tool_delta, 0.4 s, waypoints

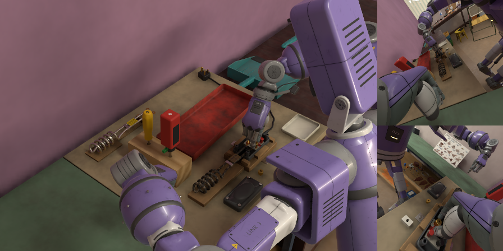R 230 1024 1150, 1 100 0, -49 1 -87, 10, tips 14 29 125, 15 64 125, 6 45 62, -10 42 56. L -38 945 829, 0 100 0, -49 0 -87, 0, tips 21 -44 80, 17 -46 124, 6 -44 75, -10 -40 66. Base. Camera 1926, 1 64 77, 100 -2 0

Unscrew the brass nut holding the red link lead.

R501499500500500566499t502498500i500499500m500499505r500499504 L500500499500500500500t500500499i499499501m500500501r500500501 B500500500
